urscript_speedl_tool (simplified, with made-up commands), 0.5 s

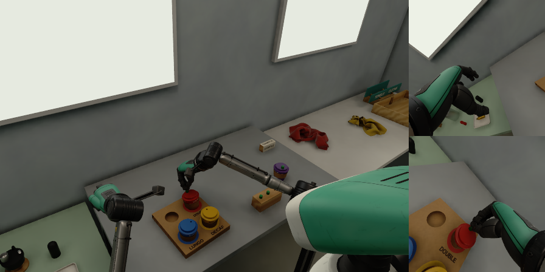R -47 749 806, 1 100 -1, -79 1 62, 0, tips 15 44 124, 23 51 125, 6 51 126, -10 43 56, -22 41 51. L -258 640 589, -22 94 26, 59 34 -73, 80, tips 15 1 124, 24 -94 125, 7 -94 125, -10 -40 66, -22 -39 59. Base. Camera 852, 1 54 84, 100 -3 0

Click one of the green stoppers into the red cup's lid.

right: speedl(in_tool([0.000, 0.000, 0.000, 0.00, 0.00, 0.00]), a=5)
right: rq_move(255)
right: set_thumb([0.000, 0.000, 0.000])
right: set_index([0.000, 0.000, 0.000])
right: set_middle([0.000, 0.000, 0.000])
right: set_ring([0.000, 0.000, 0.000])
right: set_little([0.000, 0.000, 0.000])
left: speedl(in_tool([0.000, 0.000, 0.000, 0.00, 0.00, 0.00]), a=5)
left: rq_move(43)
left: set_thumb([0.000, 0.000, 0.000])
left: set_index([0.000, 0.000, 0.000])
left: set_middle([0.000, 0.000, 0.000])
left: set_ring([0.000, 0.000, 0.000])
left: set_little([0.000, 0.000, 0.000])
set_base([0.000, 0.000, 0.000])
